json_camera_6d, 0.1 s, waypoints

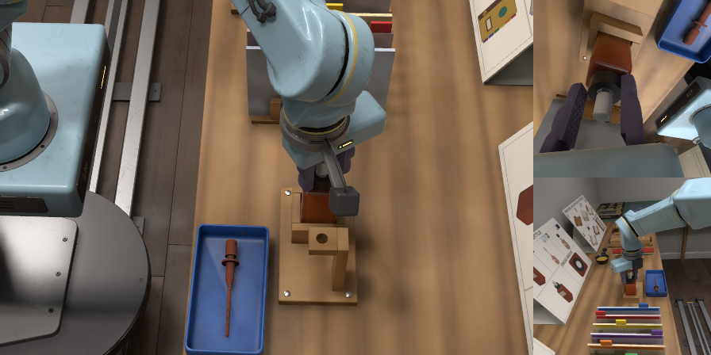R 48 0 907, 0 57 82, -87 40 -28, 36. Camera 866, 0 -56 -83
{"arm": {"position": [0.048, 0.000, 0.907], "rotation": [0.488, 0.716, -0.500, -0.873, 0.401, -0.278], "gripper": 0.036}}

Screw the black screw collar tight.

{"arm": {"position": [0.048, 0.000, 0.907], "rotation": [0.486, 0.717, -0.500, -0.874, 0.399, -0.277], "gripper": 0.042}}
